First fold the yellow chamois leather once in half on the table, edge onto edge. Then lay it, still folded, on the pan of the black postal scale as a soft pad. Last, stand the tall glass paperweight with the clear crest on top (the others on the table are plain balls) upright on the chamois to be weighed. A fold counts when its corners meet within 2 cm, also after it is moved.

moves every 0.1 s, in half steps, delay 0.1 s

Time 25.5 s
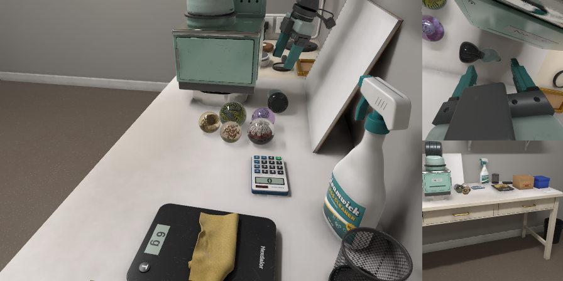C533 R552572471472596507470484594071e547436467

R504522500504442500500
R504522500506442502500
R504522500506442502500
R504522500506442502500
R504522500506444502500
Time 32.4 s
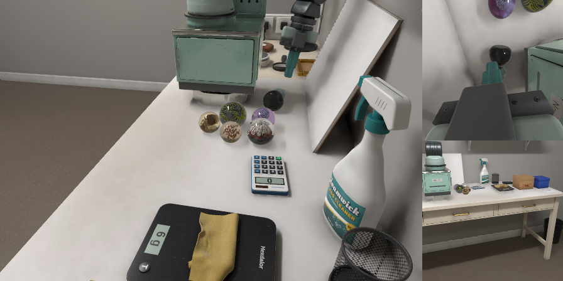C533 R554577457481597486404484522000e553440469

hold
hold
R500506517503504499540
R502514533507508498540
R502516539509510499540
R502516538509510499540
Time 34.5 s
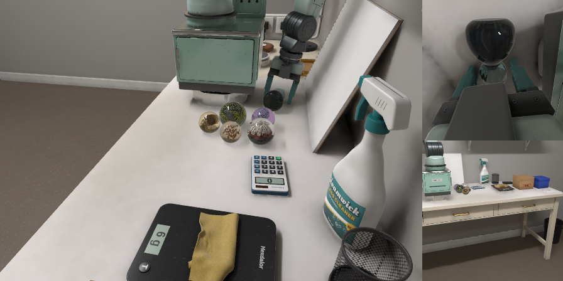C533 R551603471482598499407484532068e578465481

R500500500500500500496
R500500500500500500496
hold
R500500500500500500496
hold
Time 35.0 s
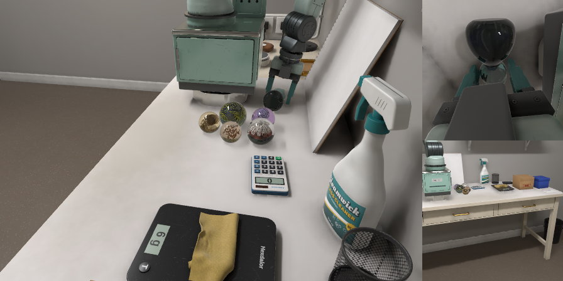C533 R551603471482598499407484532056e578466481

R500500500500500500496
hold
R500500500500500500496
hold
R500500500500500500496
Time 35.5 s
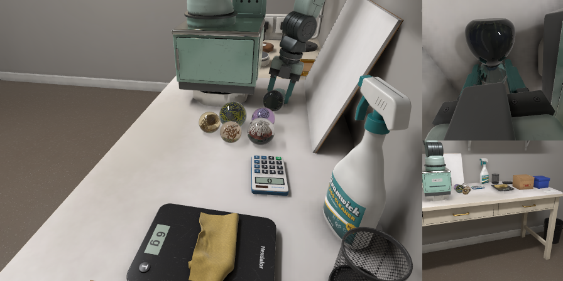C533 R551603471482598499407484532049e578466481

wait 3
R500500500500500500505
hold
hold
R504482495
R508466490501498498500
R509458488503496497500
R506458485504496495500
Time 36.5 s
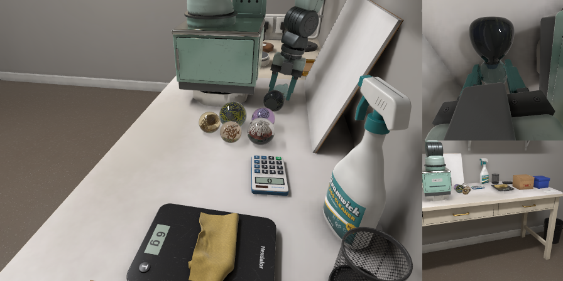C533 R552598470483599499406484531049e575461478

R505460481505494493500
R505464476507494492500
R502474473510496491500
R499480470511496489500
R497488469508498490500
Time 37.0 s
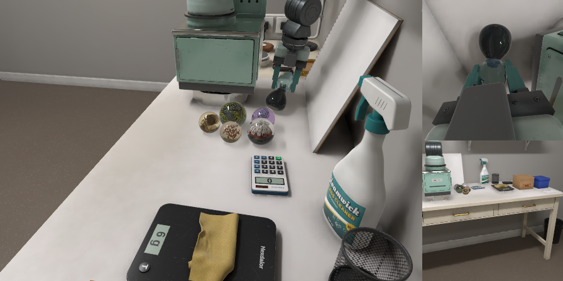C533 R553590464491599506404490526049e562450463

R497492469508498490500
R495494468507498492500
R495496470507498494500
R493498469508498497500
R494498472506500496500
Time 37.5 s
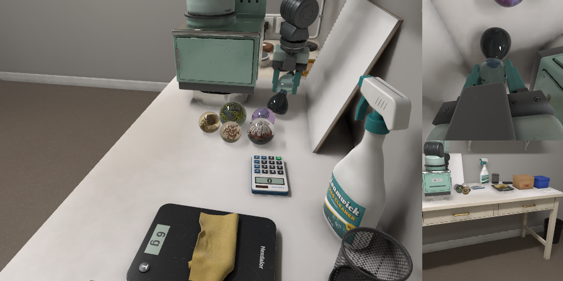C533 R552589455498599514403495523049e549449445

R498498482e464506460
R500498494501500498500e485504483
Re501502498
hold
hold
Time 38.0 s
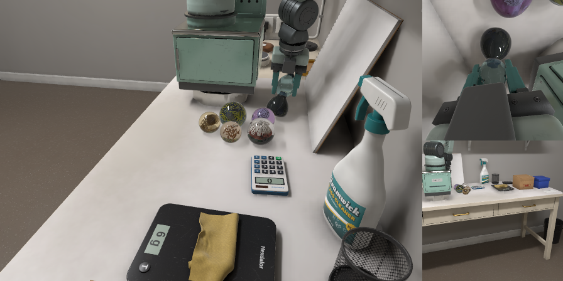C533 R551588452500599516403496523048e540450434

R501488498498500499490
R503474497496502500500
R506456496491504505500
R507440492486508507500e453456520
R511432489484510509500
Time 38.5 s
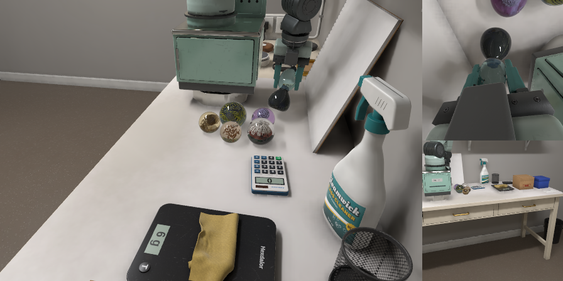C533 R552581451498599511404495526048e535446436

R511436489481510510500
R510442491481510510500
R510450491484508507500
R507472494492504503500
R503490499
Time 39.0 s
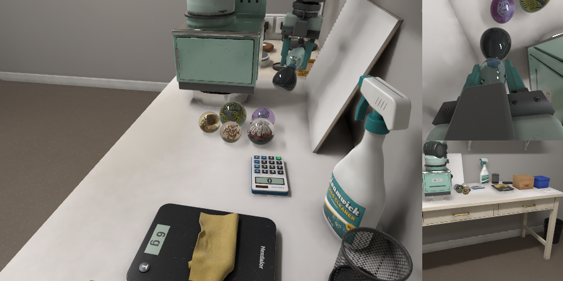C533 R555566449491599496407493535048e528434448

hold
hold
R483486483500502500500
R469474464501502496500
R461472457504502495500
R460474460503502497500
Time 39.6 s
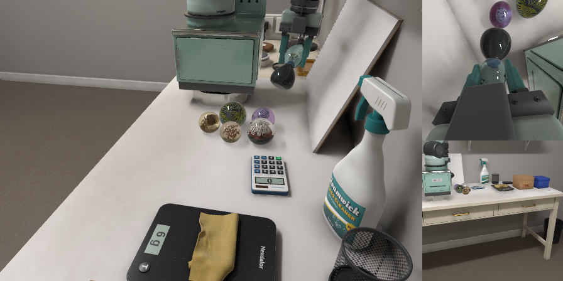C533 R551564445492600497407493536048e522431448

R457476462501502496500
R455478463502504494500
R451482466505508493500
R450486469507512494500
R447488471507514494500e435498496
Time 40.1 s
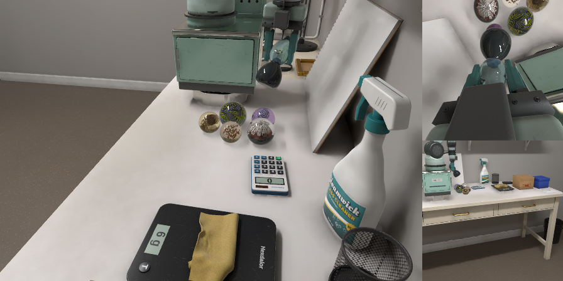C533 R539558435497600501408497539048e505428449

R446490472505512493500e437502497
R445494476506512491500e442502501
R445498476506514491500
R446500472506514491500
R448502469507512492500
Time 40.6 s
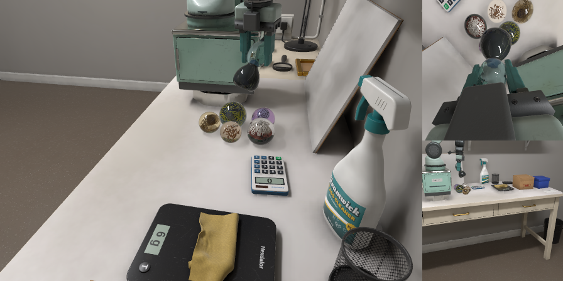C533 R524557427506600507414501551048e488428449

R446508463508508490500
R449514456510504485500
R447526445513500479500
R443536432514496475500e377592452
R445540427515494474500
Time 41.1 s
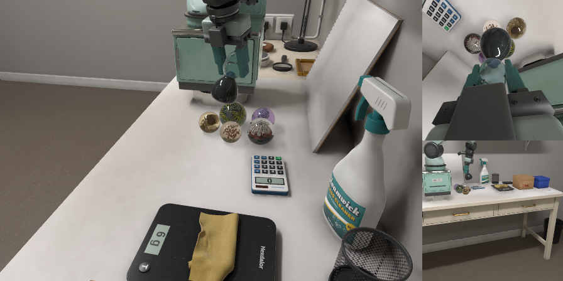C533 R510561416520597516418508556048e465438442

R450542426515494474500
R453546430515496474500
R456550437514496475500
R470550456508496484500
R482550474505498493500
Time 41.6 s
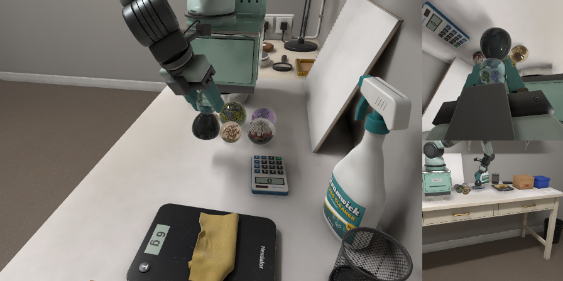C533 R496574397542585531418521554048e440469431

R492544488
R498538495e494538487
R501526498500500500500e494528493
R501516498e498516495
R500506500e501506496
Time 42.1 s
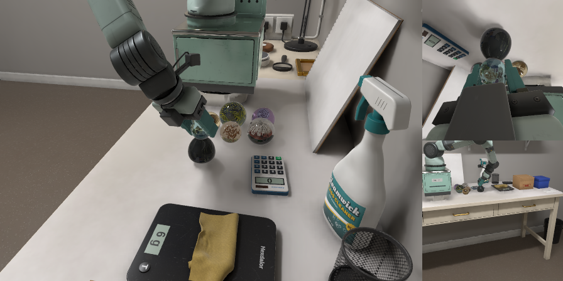C533 R493586394544583533419522554048e437482426

hold
hold
R500500500501500498528
hold
hold
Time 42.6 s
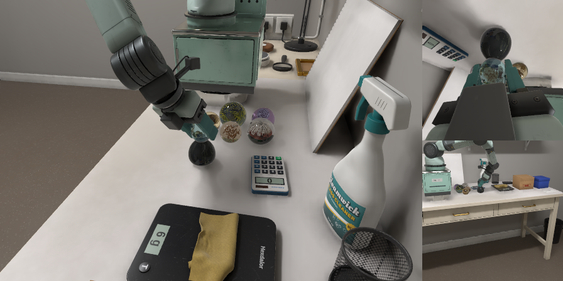C533 R493587394545583533419522554055e437483426

hold
hold
hold
R499496497
R486478486
R475458471497500501500
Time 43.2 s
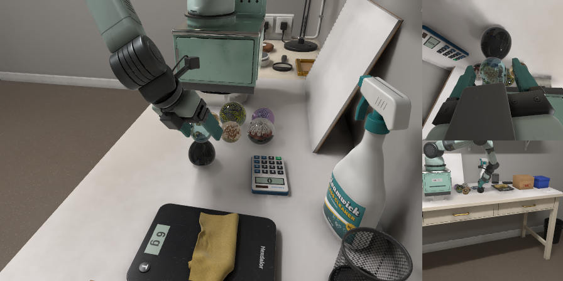C533 R493586393545583534419522554076e437483426

R473454448492498499500
R480462432486496499495
R488476411477494497500
R495492397471492497483
R498508392469492496500e510542474
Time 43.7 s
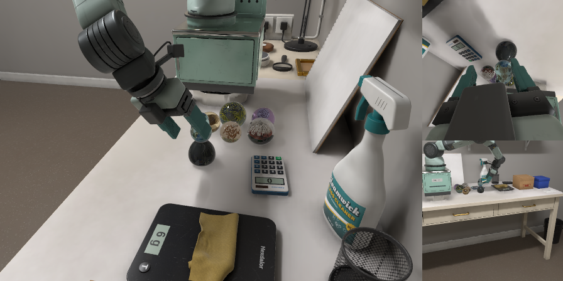C533 R487577375545586523417530547064e438480426

R496522391467492496489
R494532395469492496500
R496538395469492496489
R497538398469494496500
R498536402471494497494
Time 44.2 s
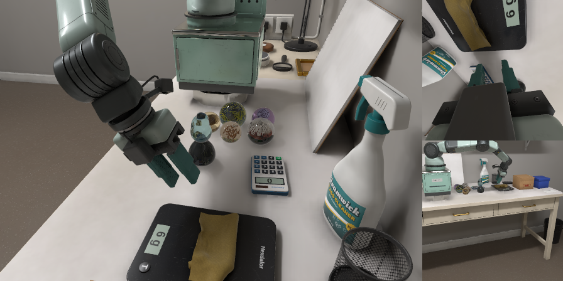C533 R486584346547588502416545529037e443495417

R498530418477494497500
R499524437481496499500
R500514468
R500506489
R501502498498500499500
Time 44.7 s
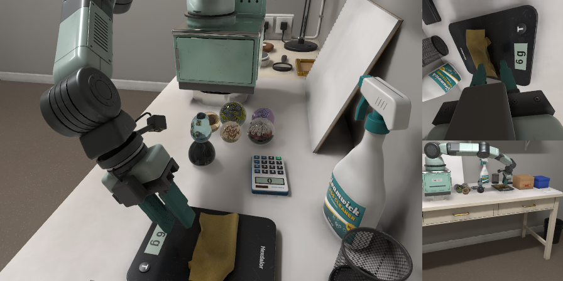C533 R485590329549587490415550519031e450508411

R500500500
hold
R500500500501500503497
R504502500503500510500
R512504498503500519500e522482487
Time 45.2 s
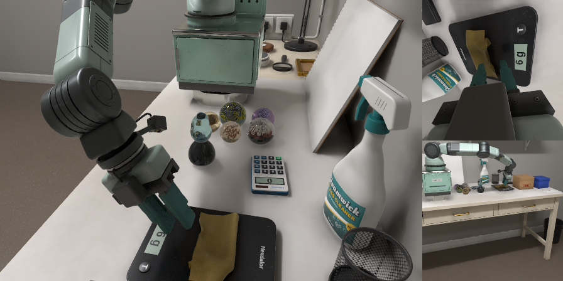C533 R485590329547587490415548519031e450508411

R514504497507500526500e537476482
R517504496507500531495
R514504497506500533500
R514502497506500533497
R514502497506500533500
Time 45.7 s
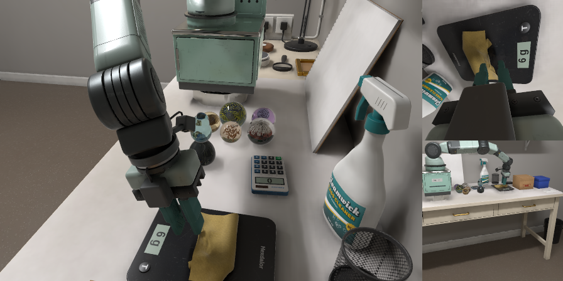C533 R489591328523597495405524521020e461502406

R514504497506500533500
R509506499505500526500
R507506498504500517500
R503512499501500509500
R504518500
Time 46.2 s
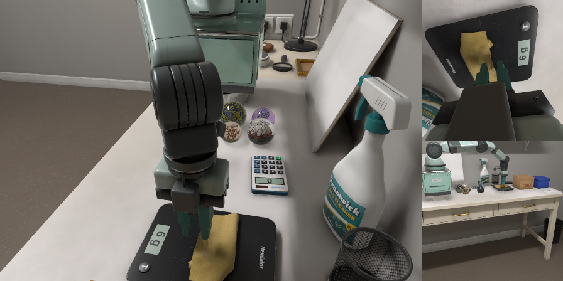C533 R492593328501600500402500521020e476500401

R503520499
R503518499
R502512501
hold
hold
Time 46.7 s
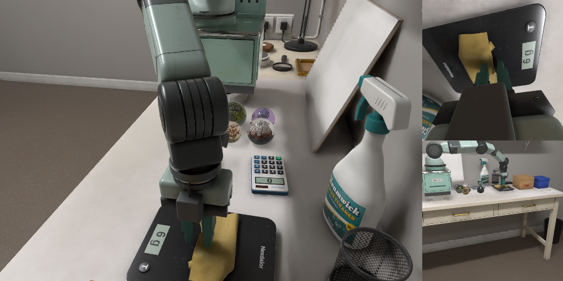C533 R493597328500600500402500521020e478503400

R504500500
R510500497
R512500496
R510500497
R510500497
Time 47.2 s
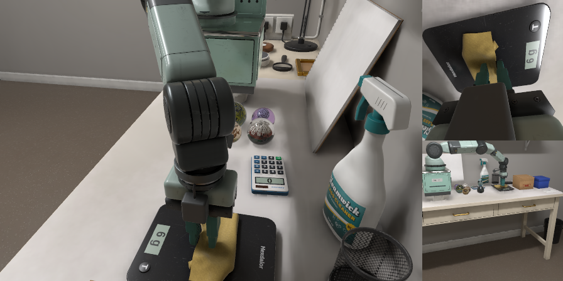C533 R495597327500600500402500521020e479503400

R510500497
R507500498
hold
hold
hold
R502500507
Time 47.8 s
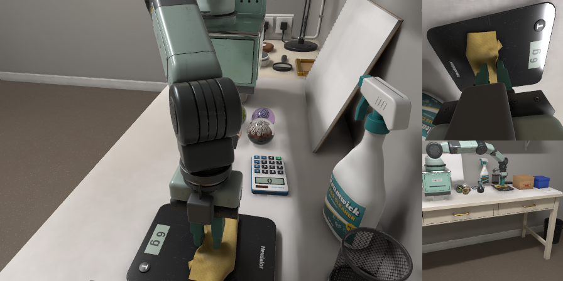C533 R496597327500600500402500521020e481504399

R503498510
R505498509
R509500506
hold
R502500501
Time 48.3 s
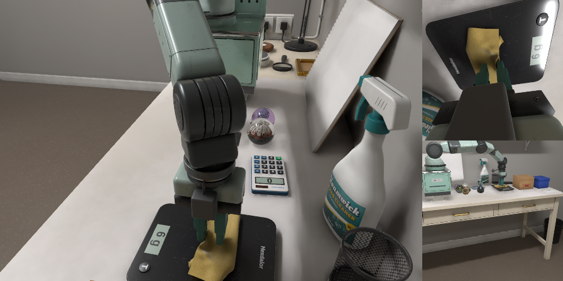C533 R497597328500600500402500521020e480502400

hold
hold
R498504499
R496508499
R494508498
R495508496
